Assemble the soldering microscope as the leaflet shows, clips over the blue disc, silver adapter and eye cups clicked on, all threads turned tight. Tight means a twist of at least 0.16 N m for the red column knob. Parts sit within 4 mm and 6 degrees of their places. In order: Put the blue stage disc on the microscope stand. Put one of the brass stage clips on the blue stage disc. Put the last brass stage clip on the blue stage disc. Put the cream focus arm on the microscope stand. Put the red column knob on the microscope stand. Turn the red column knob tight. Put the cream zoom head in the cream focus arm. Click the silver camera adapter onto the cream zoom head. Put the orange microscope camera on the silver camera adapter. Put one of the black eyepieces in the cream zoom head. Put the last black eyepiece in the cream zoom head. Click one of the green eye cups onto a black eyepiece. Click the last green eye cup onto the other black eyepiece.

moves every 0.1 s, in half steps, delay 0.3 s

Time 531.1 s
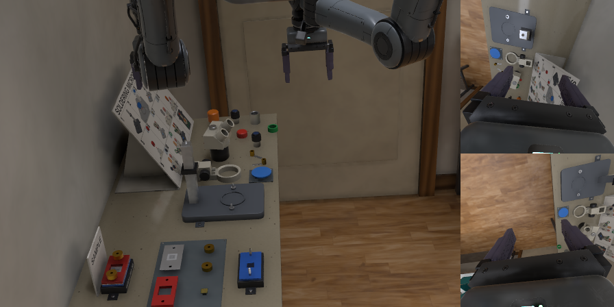C530 R532675637500600500400500504094e572622556 L437674645500600500400500504094e455624556

hold
B500499501
B500497504
B501495509
B501493514
B501490518
B501487522
B502484527
B502482531
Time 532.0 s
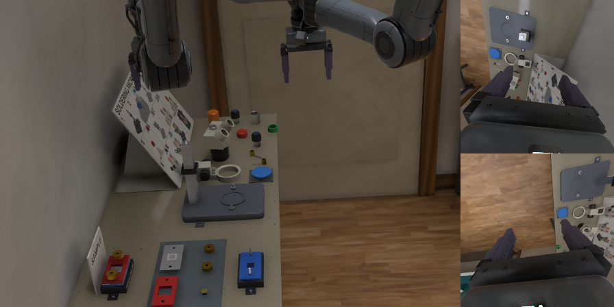C530 R531675637500600500400500501094e573622557 L436674643500600500400500501094e457624555

B503480535
B503478539
B503476544
B504474547
B504471551
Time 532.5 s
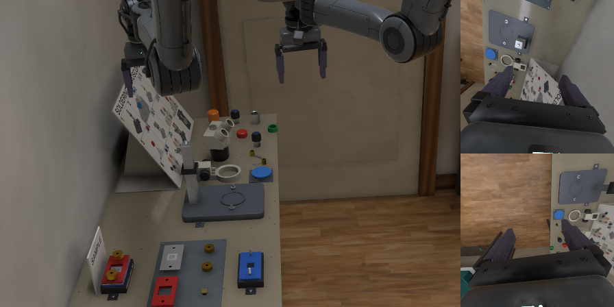C530 R527675638500600500400500491094e578622563 L432674634500600500400500491094e462624548

B505469555
B505467558
B505465561
B505464564
B506463567
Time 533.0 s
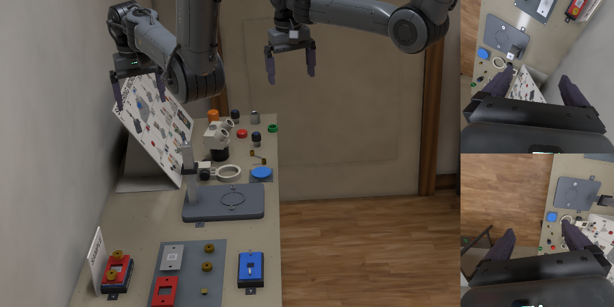C530 R521675640500600500403500474094e584622575 L428674619500600500403500474094e473624539

B507461570
B507459572
B507457574
B507456577
B508456579
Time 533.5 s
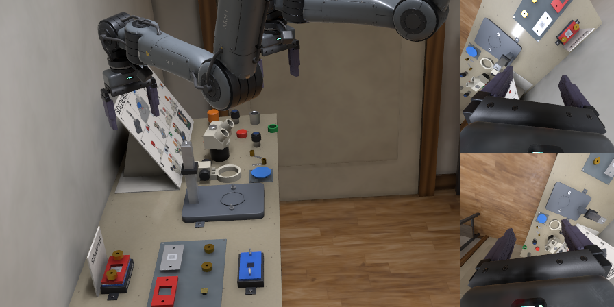C530 R511675639500600500414500449094e589622592 L427674594500600500414500449094e491624530

B508455581
B508454582
B508453583
B508453584
B509452585
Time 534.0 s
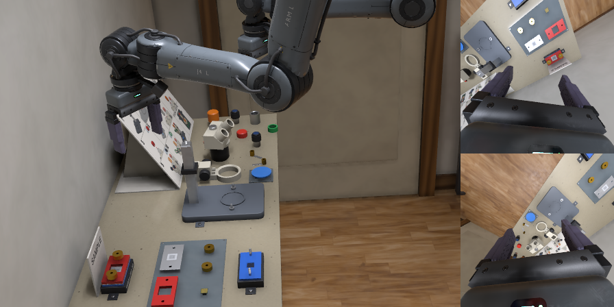C530 R502675636500600500430500428094e589622614 L433674571500600500430500428094e513624525

B509452586
B509451586
B508451586
B508452586
B509452586
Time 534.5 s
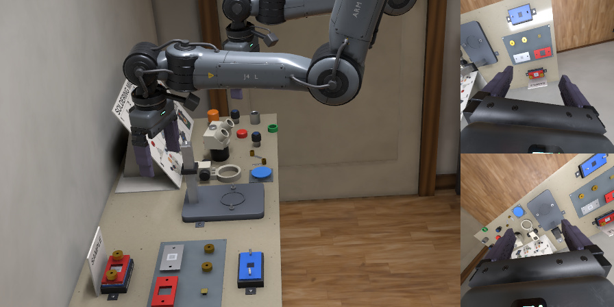C530 R492675629500600500460500408094e582622636 L449674544500600500460500409094e538624528

B509452586
B508453584
B508453583
B508454582
B508455581
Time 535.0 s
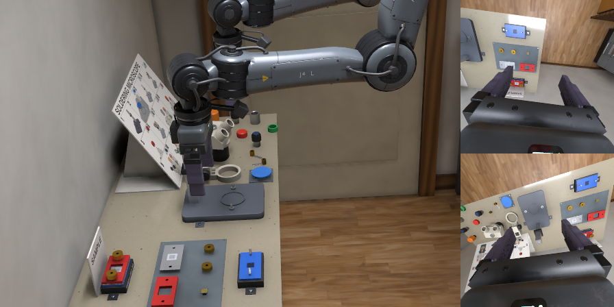C530 R484675619500600500492500400094e567622655 L472674525500600500492500400094e562624539

B508456579
B507457576
B507458574
B507459572
B506460570
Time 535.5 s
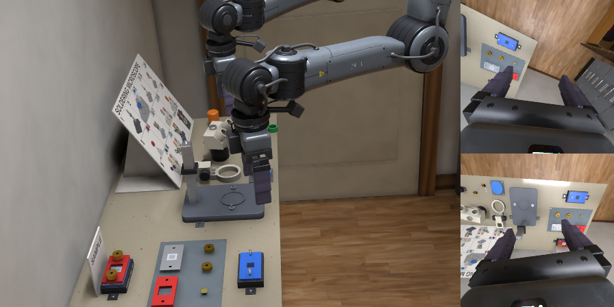C530 R481675608500600500523500403094e549622668 L499674514500600500523500403094e579624556

B506462567
B506464565
B505466561
B505468557
B505469554
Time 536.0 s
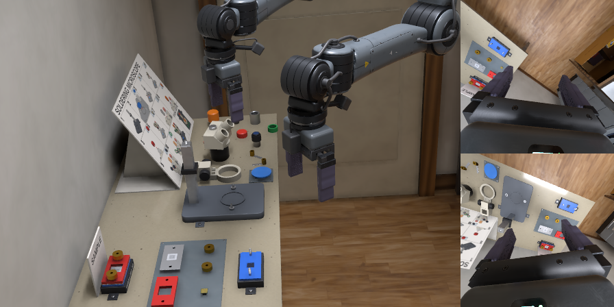C530 R481675598500600500548500412094e530622674 L524674513500600500548500412094e590624575

B504471551
B503474547
B503476543
B503478539
B503480535
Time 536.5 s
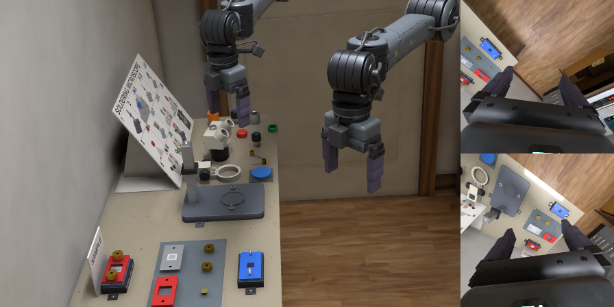C530 R483675591500600500565500424094e514622675 L541674516500600500565500424094e594624591

B502482531
B502485526
B502488522
B501490518
B500492514
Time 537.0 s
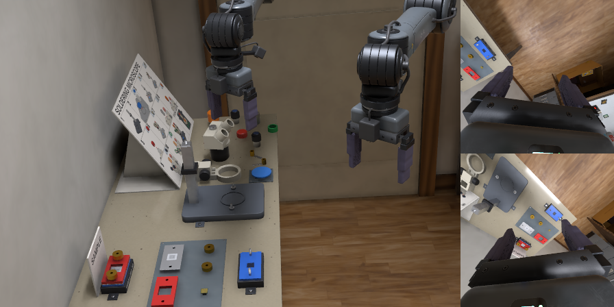C530 R485675586500600500576500435094e504622674 L555674521500600500576500435094e595624602

B500495509
B501498504
hold
hold
hold
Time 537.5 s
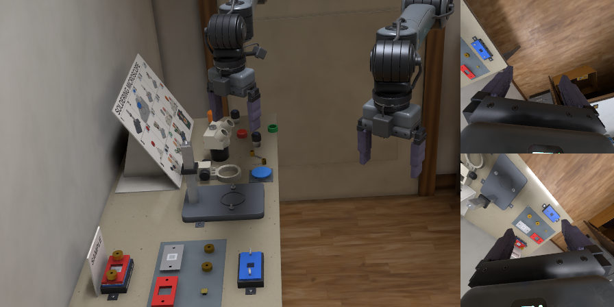C530 R487675584500600500580500440094e500622673 L560674524500600500580500440094e595624607

R500502500 L500502500
R500512500e500512500 L500512500e500512500
R500528500e500528500 L500528500e500528500
R500540500e500540500 L499540502e500540500
R500540500e500542500 L500540500e500542500
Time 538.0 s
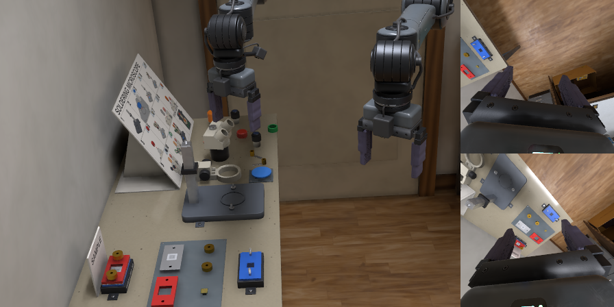C530 R487675583500600500580500440094e500622673 L561674523500600500580500440094e595624607

R500532500e500536500 L500532500e500536500
R500516500e500520500 L500516500e500520500
hold
hold
hold
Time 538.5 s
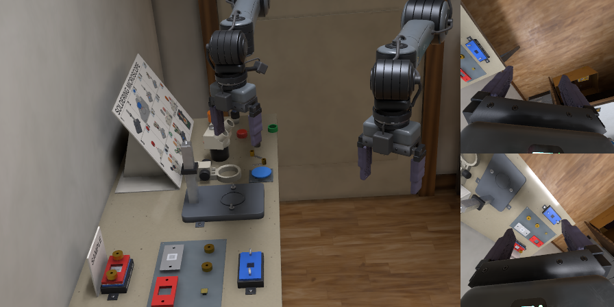C530 R487684583500600500580500440094e500632673 L561684524500600500580500440094e595634607

hold
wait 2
R497500501499502502500
R494502503497504505500
R488502505496506507500
R487502507495508509500
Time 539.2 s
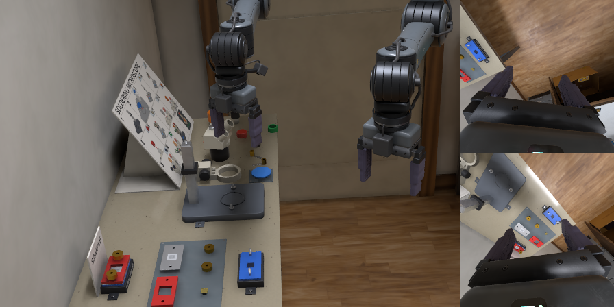C530 R486685583500600500580500441094e500632673 L560684524500600500580500440094e595634607

R484502507494508510500
R484504512491510511500
R486504513490512510500
R490504515490512510500
R492504518487512511500
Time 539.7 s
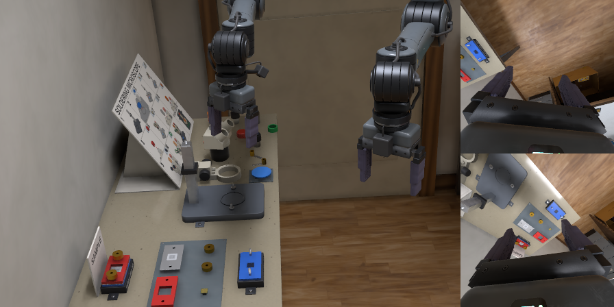C530 R483685585493600496577503436094e496633677 L560684524500600500580500440094e595634607

R497506526486512508500e465504547
R503508531485512506500e462500548
R508510543485514503500e457498554
R516514554487512499500e462498557
R525514555489510496500e465496554
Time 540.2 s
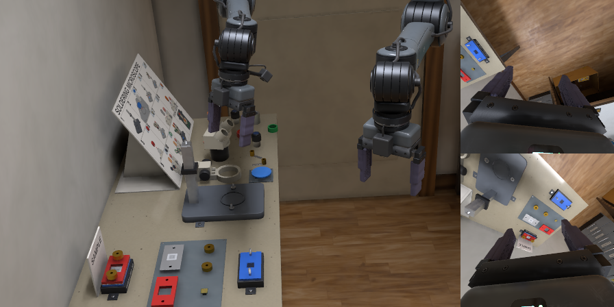C530 R481686589482598487569503428094e489635686 L561684524500600500580500440094e595634607

R530514562490510492500e466492552
R531516572494510490500e466490552
R533518580498510487500e469488551 L500500500
R534518587501508487500e470486550
R533518594505508487500e471484548
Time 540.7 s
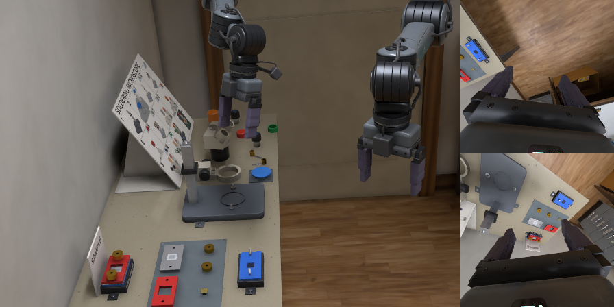C530 R485689601480595478561494421094e478633701 L561684524500600500580500440094e595634607

R531516602508510486500e473482544
R528512602510510485500e475482541
R523510599513510489500e480482537
R519508598515510490500e482482533
R513504592514510492500e482482529
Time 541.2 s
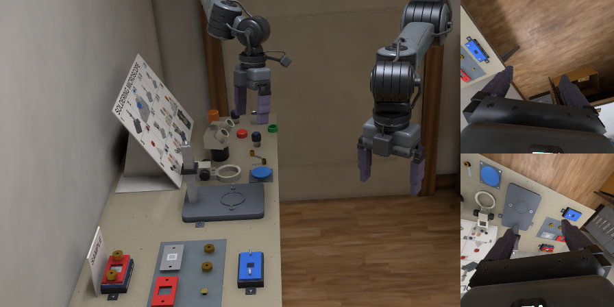C530 R495694628490597480552487415094e468629715 L561684523500600500580500440094e595634607

R509502583516508493500e484484525
R508500573515508494500e487486520
R504498559511506497500e489488517
R502498547508504498500e490492513
R500498532508504498500e493496505
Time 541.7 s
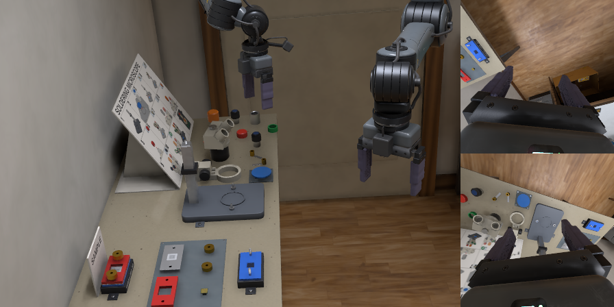C530 R499695653498600492543494410094e462623724 L560684524500600500580500440094e595634607

R501500519
hold
hold
hold
hold
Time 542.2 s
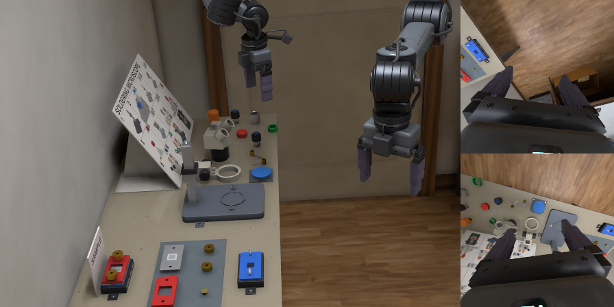C530 R500694665500600500539500408094e460621727 L560684523500600500580500440094e595634607

hold
R498540499500492500478
R496580495500486500500e486484517
R494596499500482500500e479486500
R490594492498482499500e483494486
R490594492498482499500e490502476
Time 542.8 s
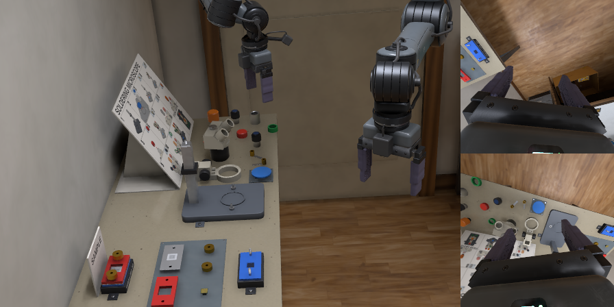C530 R500695665500600500540500408094e460620728 L560684523500600500580500440094e595634607

R492594493497482501500e499510470
R494594494497482501500e508516465
R496592495500482500500e515520460
R494582494500484500500e518520460
R496572495498486499500e518520464
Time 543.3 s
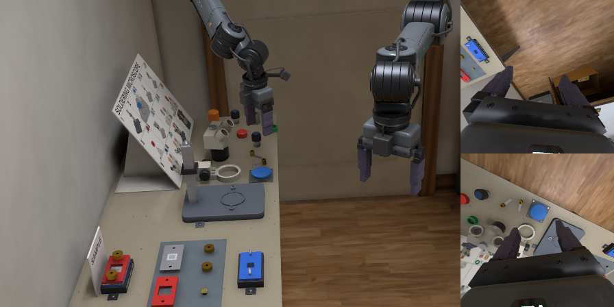C530 R498724663500600500555500417072e458620724 L560684523500600500580500440094e595634607

R497554498500490500500
R498534499500494500500
R498520499500496500500
R499510502
R500504500
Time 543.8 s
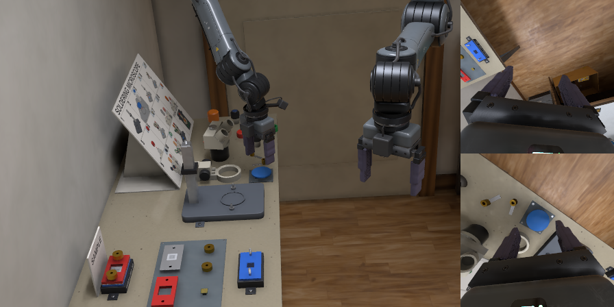C530 R497745662500600500566500425072e463626713 L560684524500600500580500440094e595634607

hold
hold
hold
R502520501
R503538499
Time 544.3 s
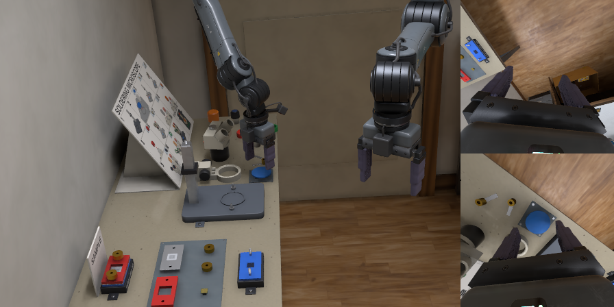C530 R497748662500600500568500427072e464627712 L561684523500600500580500440094e595634607

R503536499498500499500
R500524500
R499514502
R501506498
hold
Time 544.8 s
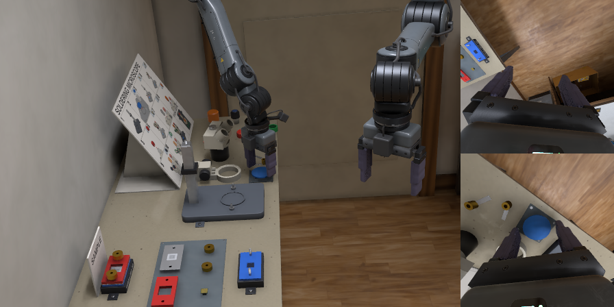C530 R497755662500600500568500427072e467629709 L561684523500600500580500440094e595634607

hold
hold
R500502500
hold
hold
R500500500500500500460
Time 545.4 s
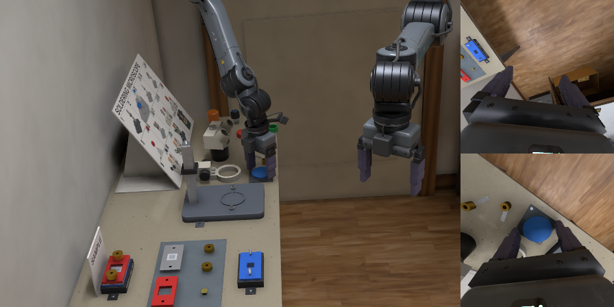C530 R497756662500600500568499426072e468629708 L560684523500600500580500440094e595634607

R500500500500500500460
R500500500500500500460
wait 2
R500500500500500500460
R500500500500500500490
R500500500500500500490
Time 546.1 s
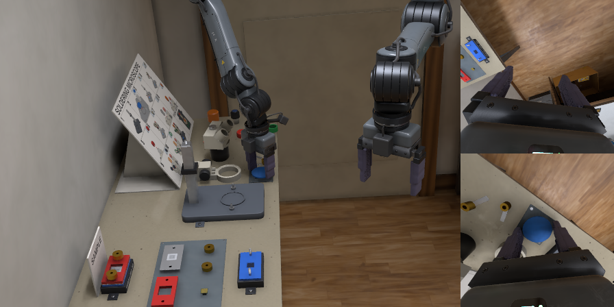C530 R497756662500600500568499426057e469630708 L560684523500600500580500440094e595634607

R498494499500500500490
R495462493
R489434483e460478519
R472436459
R460454436
R456464423
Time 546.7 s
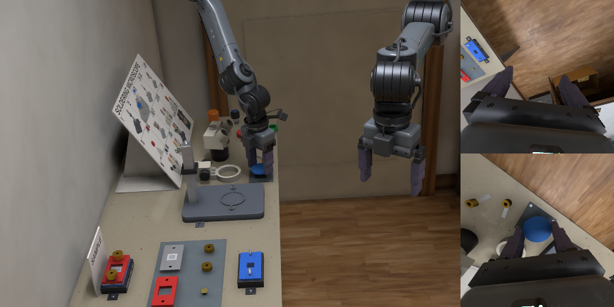C530 R497753661500600499568499426056e467628710 L561684523500600500580500440094e595634607

R458470424
R453484424e496498445
R454502426e502500435
R460522436
R472536452
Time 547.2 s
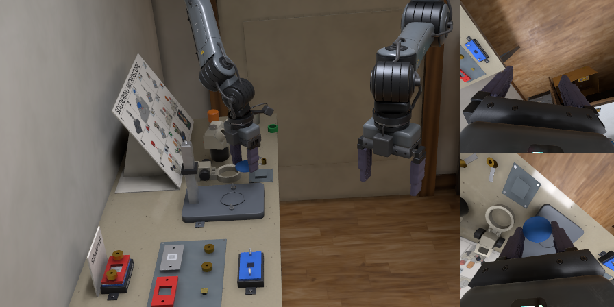C530 R486740643500600500568499427056e461626705 L560684523500600500580500440094e595634607

R481536469
R488526480
R492516489
R496508495
hold
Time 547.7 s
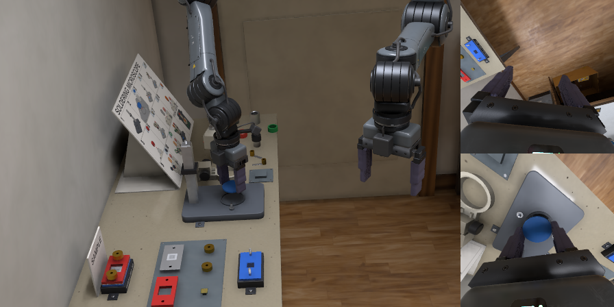C530 R477747629501600500568499426056e465627688 L561684523500600500580500440094e595634607

R500500500
R500500500500498500500
hold
hold
R500502500
R500506500
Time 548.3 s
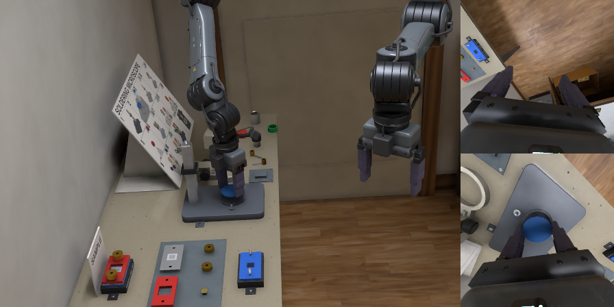C530 R476748628500600500568499427056e467627685 L560684523500600500580500440094e595634607

R500508500
R500510500
R501510498
R502510501
R500510500499502502500
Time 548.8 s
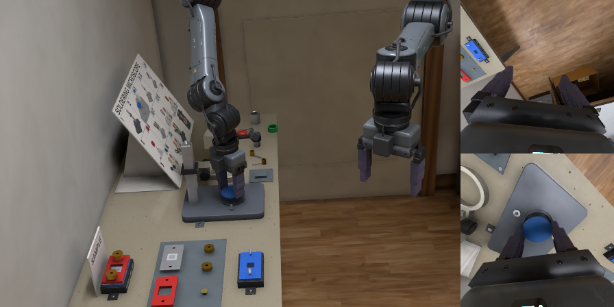C530 R476749628500600500568499427056e467627684 L560684523500600500580500440094e595634607

R499512502
R500510500500500500500
R501510498
R501510498
R500510500
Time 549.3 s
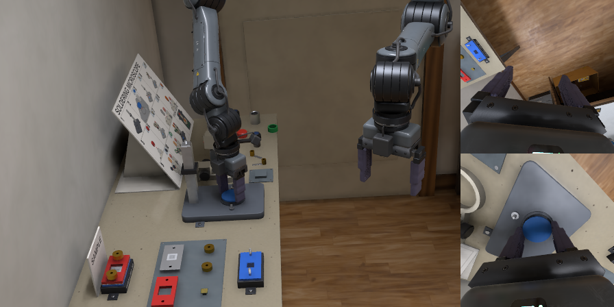C530 R476753628500600499568500427056e470628683 L560684523500600500580500440094e595634607

R500500500500500500500
hold
hold
hold
hold
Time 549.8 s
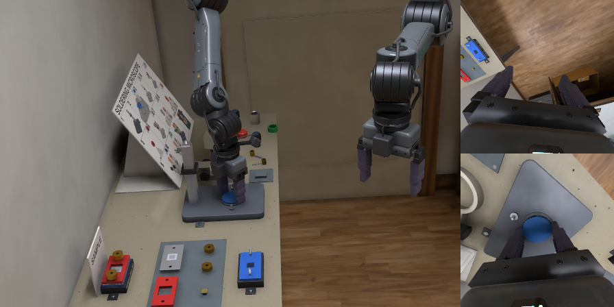C530 R476754628500600500568500427056e471628681 L561684523500600500580500440094e595634607

hold
R500500500500500500510
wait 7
R507470516498492499500
R516442534498482499500
R522446563502472501500
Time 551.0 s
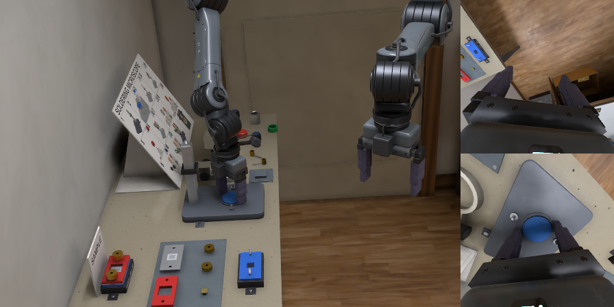C530 R476754628500600500568500427066e471628681 L560684523500600500580500440094e595634607

R534466574502462501500
R540488584500458500500
R537502587500458500500e474484547
R537508587501458498500e480486537
R539512583501460498500e484488532
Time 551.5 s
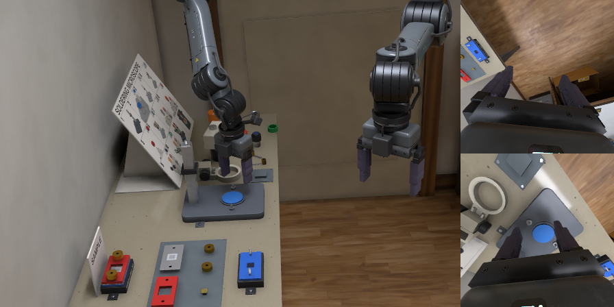C530 R480744637500600499579500439066e461626697 L560684524500600500580500440094e595634607

R540514584500460500500
R537514582500460500500
R532512575500464500500
R529510564500468500500
R523508549500476500500
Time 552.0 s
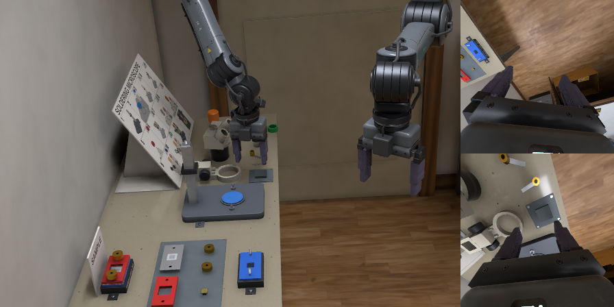C530 R492745663500600499597500478066e456622708 L560684523500600500580500440094e595634607

R514506533500484500500
R508502518500492500500
R505502507500496500500
hold
R500500500
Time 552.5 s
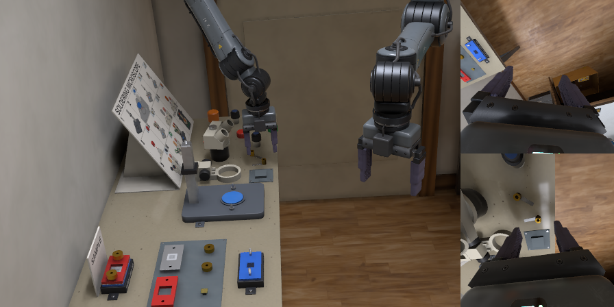C530 R499748678500600500600500503066e455621712 L561684524500600500580500440094e595634607

hold
hold
R500518500500500500462e509508484
R501536498500498500500
R501540498
R502534501
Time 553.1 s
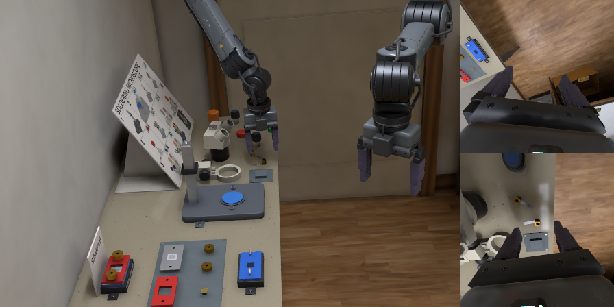C530 R499748680500600500600500506066e455621713 L560684523500600500580500440094e595634607

R499524502
R498516499
R500510500
hold
R499502502
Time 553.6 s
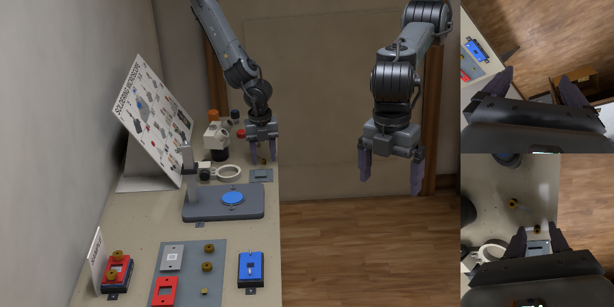C530 R499757680500600500600500507039e461625708 L561684523500600500580500440094e595634607

hold
R500500500
hold
R500500500502500501472
R500500500
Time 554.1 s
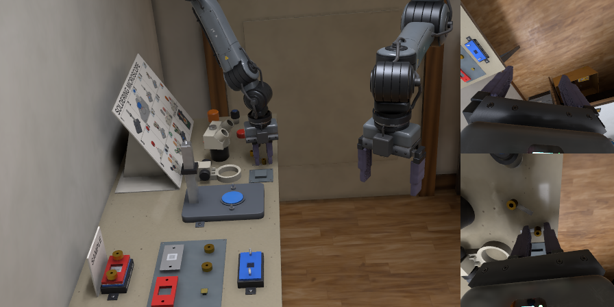C530 R499759680500600500600500507028e462626708 L560684523500600500580500440094e595634607

hold
hold
hold
hold
R499494497
R496464491498492499500
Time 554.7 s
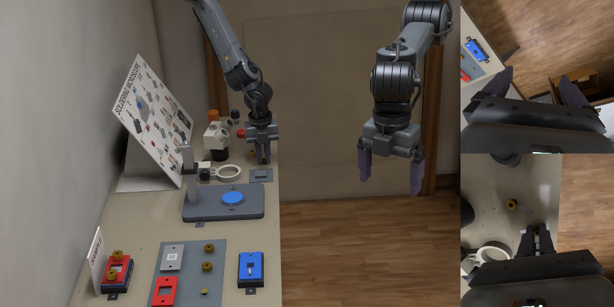C530 R499759680500600500600500507014e462626708 L560684523500600500580500440094e595634607

R487438482500480500500
R473448462500458500500e454470477
R468472443501440498500e466480447
R464484432501432498500e474484435
R462486436500430500500e480482434
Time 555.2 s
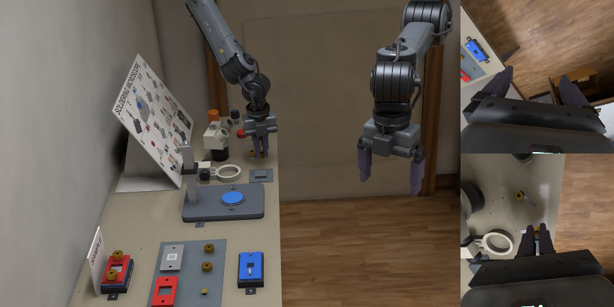C530 R498750677500600500598500518013e457623709 L560684524500600500580500440094e595634607

R462486437500430500500
R461488435502430501500
R463490434500430500500
R462496436500432500500
R465502444500438500500
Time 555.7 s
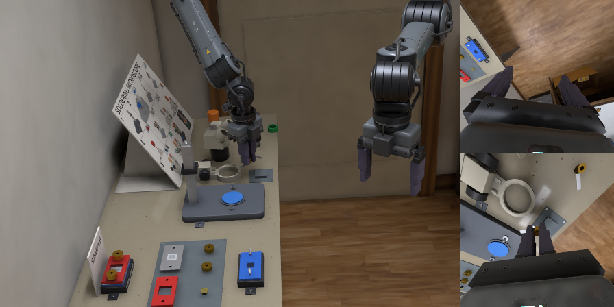C530 R488745659501600500567500574013e450617693 L560684524500600500580500440094e595634607

R473504450500446500500
R479506463500460500500e509492455
R485506473500474500500
R491504483499484502500
R497502494500492500500
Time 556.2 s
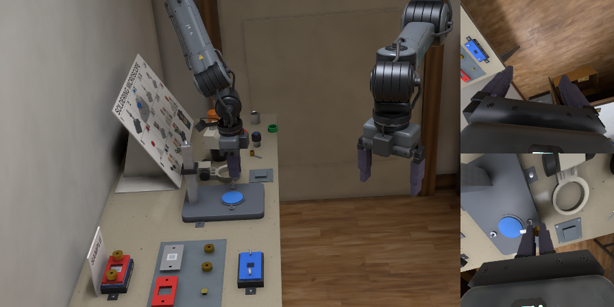C530 R479745644500600500515500599013e450613677 L560684523500600500580500440094e595634607

hold
R500500500500500500500
hold
hold
R500502500
R500506500500498500500
